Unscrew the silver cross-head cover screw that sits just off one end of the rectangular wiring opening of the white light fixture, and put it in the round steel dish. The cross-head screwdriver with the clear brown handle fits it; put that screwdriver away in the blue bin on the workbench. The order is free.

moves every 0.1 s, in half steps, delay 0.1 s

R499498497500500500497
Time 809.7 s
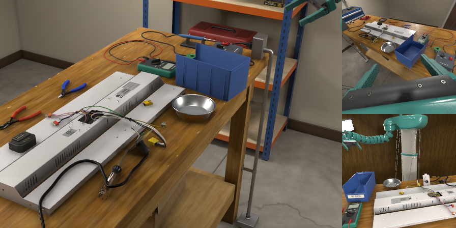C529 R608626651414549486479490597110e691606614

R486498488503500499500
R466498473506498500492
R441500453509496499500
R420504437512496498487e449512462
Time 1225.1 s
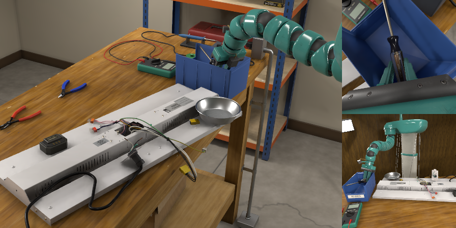C529 R551683656483589542591497542025e599625587

hold
hold
hold
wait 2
R501496498502500501509
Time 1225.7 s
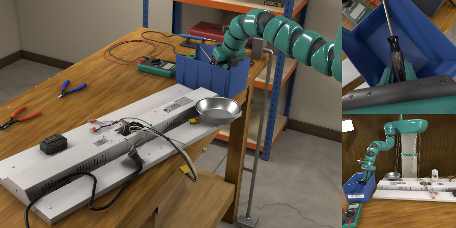C529 R551683656483589542591497542026e599625587

hold
R501498498500500500500
R501500496
hold
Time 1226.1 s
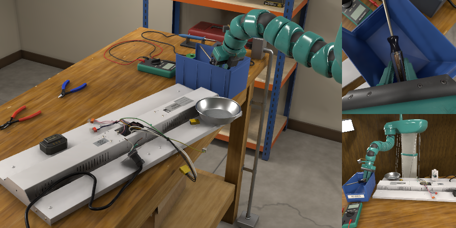C529 R551683656483589542591497542026e599626586

R501498498500500500509
hold
hold
hold
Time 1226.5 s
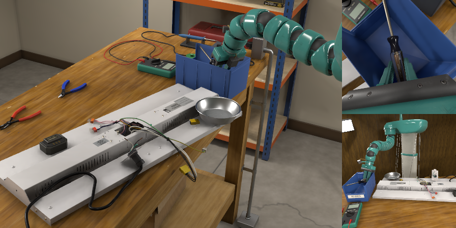C529 R551683656483589542591497542026e599625587

hold
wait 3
R499480497
R499462497
R501446498
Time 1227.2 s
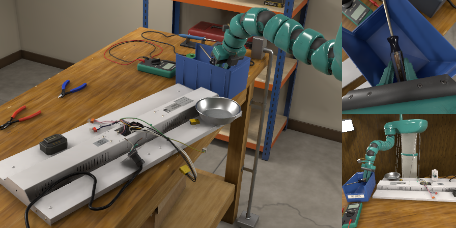C529 R551681656483589542591497542026e598624587

R503438499
R503432497
R502432494
R509444482
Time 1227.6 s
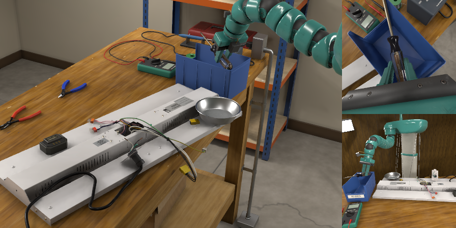C529 R551668656483589542591498542026e598617587

R518460471
R522494468e503544477
R521520470e505550478
R512532477
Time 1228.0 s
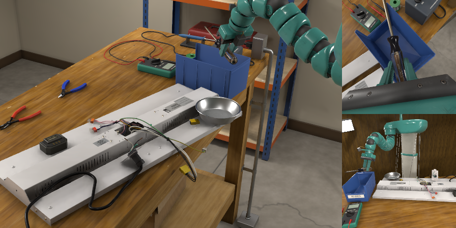C529 R554663650483589542591498542026e599620584

R504530489
R501530496
R501528498
R501522498502500501500
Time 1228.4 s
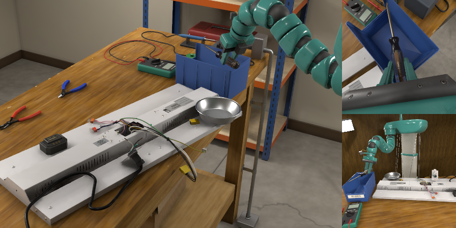C529 R555669649483589541591497542026e600628582

R500518500
R494510509502500501500
R488502519
R482494527504500501500
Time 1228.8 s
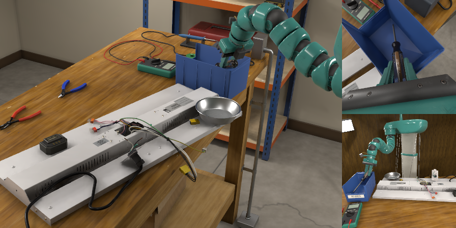C529 R554673650483589542591497542026e601631582

R480496529506500502500
R481504527
R485512522505500504500
R492526510
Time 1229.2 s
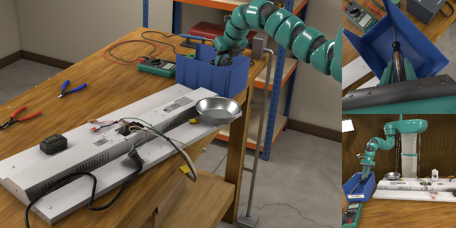C529 R551674656483588544591497542026e598622585

R497530501e499502504
R499528497e498502499
R499524497e497504501
R501522496e499510502
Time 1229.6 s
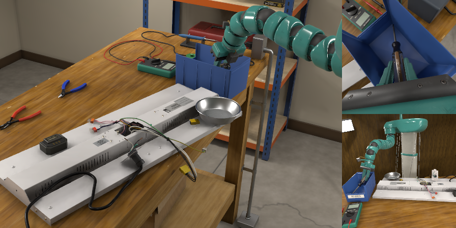C529 R550680657482587545591497542026e598621586

R501508498e499502502
R501500498e499496502
Re499496504
Re499494504
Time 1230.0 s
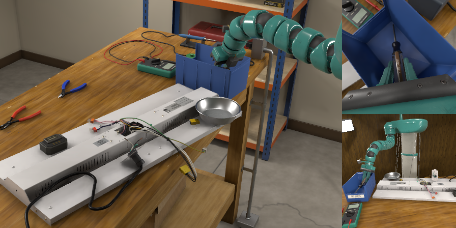C529 R550683657482587545591497542026e598623586

Re499494504
Re499496504
Re499496504
Re499496504
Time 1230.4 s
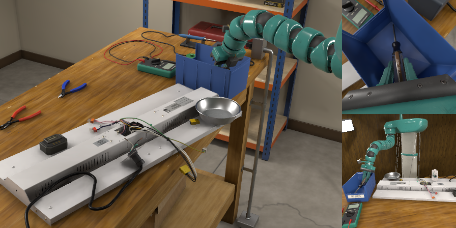C529 R550683658482587545591497542026e598623586

hold
hold
R501498498500500500510
R501498498500500500509
hold
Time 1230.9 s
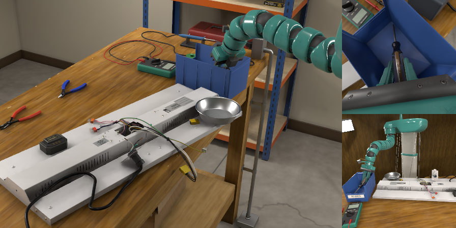C529 R550683658482587545591497542026e598623586

hold
hold
hold
hold
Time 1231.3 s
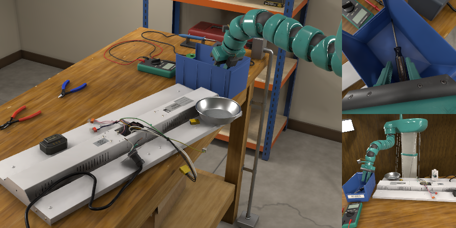C529 R550683658482587545591498542035e598622586

hold
hold
hold
R501498496
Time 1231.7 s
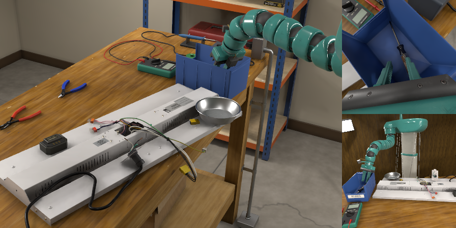C529 R550683658482587545591497542035e598622586

hold
hold
hold
R504474495
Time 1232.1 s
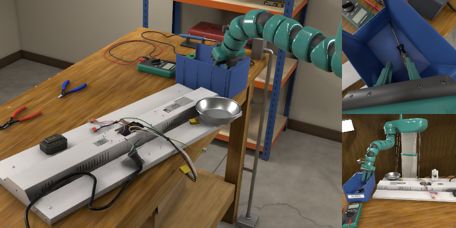C529 R550683658482587545591497542035e598623586

R506448491500500500497
R506434479500498500500e499486482
R506432470500496500500e500490478
R501438455499496502500e502502475
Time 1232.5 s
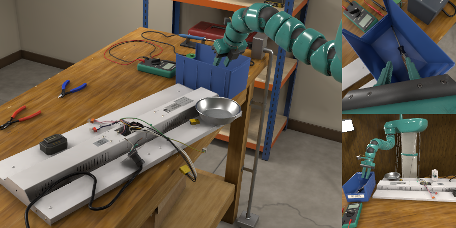C529 R551674656481587545590498543032e598623584

R488452435500490506500e501510460
R474464416501486509496e506524453
R460474402503482510500e507538455
R449478395504480510500
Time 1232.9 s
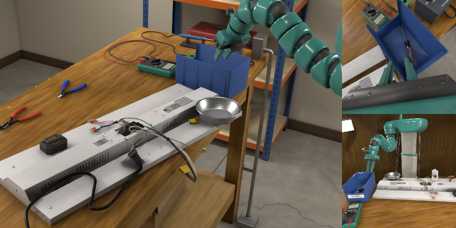C529 R548663643474586544587501549028e599626576

R442484392504480510500
R437486390503482510496
R431488392502482512500
R431490394504480512500
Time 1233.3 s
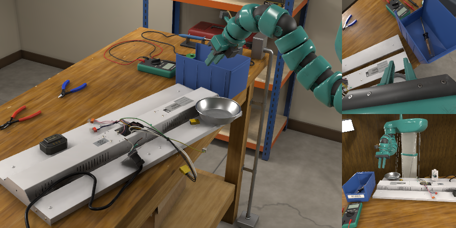C529 R536659622461582543579506561024e599635567

R432492397504480512500
R431496399504482510497
R426492399506482513500
R423492402506482513500
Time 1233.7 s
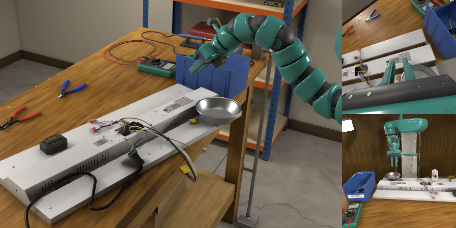C529 R521657600449577539569510571021e595640556

R422494404506482513500
R422496404508484512500
R421498408507484514500
R418502409507482514497
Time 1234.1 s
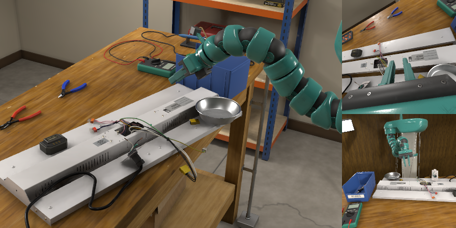C529 R505656580438570535559512580021e588642543

R414504414509484515500
R410506418509484515500
R409514431508486512500
R411518449506488511500
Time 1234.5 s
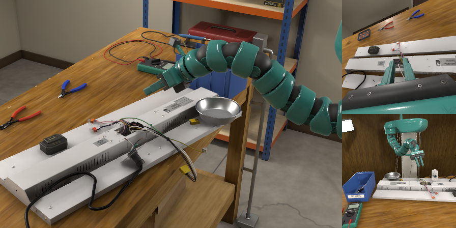C529 R486657562428562531548512587018e580642530

R430516470505492509500
R458512487
R482504497501498503500
hold
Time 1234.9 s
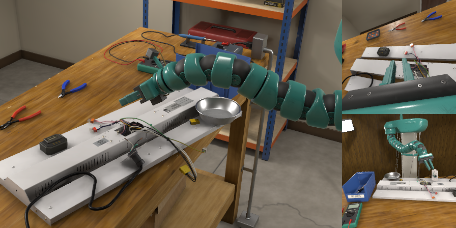C529 R470661555423557529542511590018e573637524

hold
hold
hold
hold
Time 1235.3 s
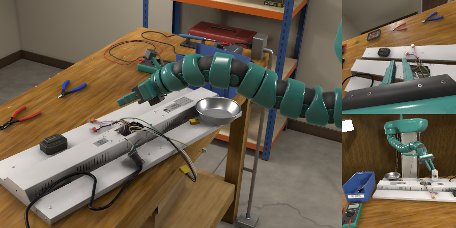C529 R470661555423557528541511590018e572636524

hold
R504498501
hold
hold
hold
